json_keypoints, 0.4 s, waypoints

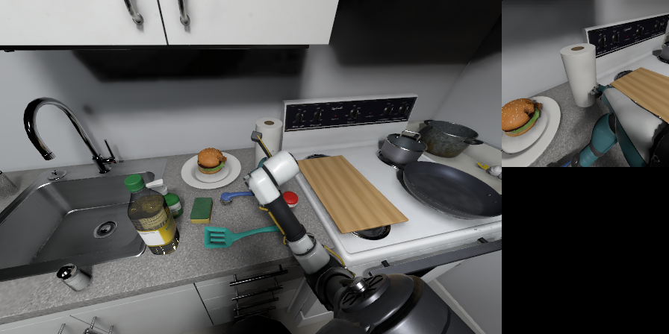R 503 -364 130, 62 23 -75, 35 -94 0, 96, tips 15 -31 112, 21 124 112, 4 124 113, -12 125 109, -29 121 89. Base. Head -33 37. Camera 80 -52 551, 65 -43 -62, -54 -84 2
{"arm": {"points": [428.6, -391.2, 219.3, 483.4, -309.1, 129.7, 523.6, -417.9, 129.8], "thumb": [15.4, -30.8, 112.2], "index": [20.9, 124.1, 111.9], "middle": [4.1, 124.4, 113.2], "ring": [-12.3, 124.9, 109.3], "little": [-29.5, 120.5, 88.9]}, "base": [0.0, 0.0, 0.000], "head": [-0.576, 0.646]}

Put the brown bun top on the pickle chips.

{"done": true}
